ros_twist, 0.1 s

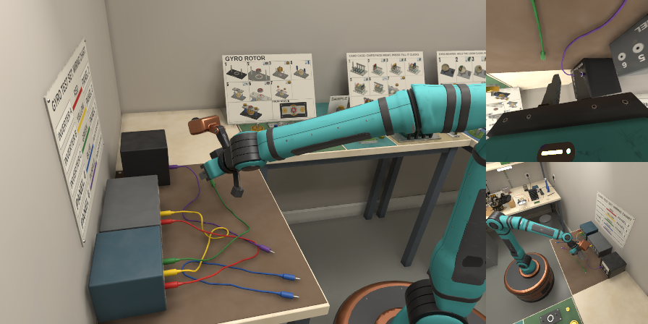R 694 -276 94, 48 -57 -67, 76 65 0, 26. Base. Camera 638 604 663, -4 -86 -51, -100 3 4

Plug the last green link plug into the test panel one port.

twist: {linear: {x: -0.023, y: -0.126, z: -0.089}, angular: {x: -0.03, y: -0.05, z: -0.74}}
gripper: {position: 0.026}
cmd_vel: {linear: {x: 0.000, y: 0.000}, angular: {z: 0.00}}
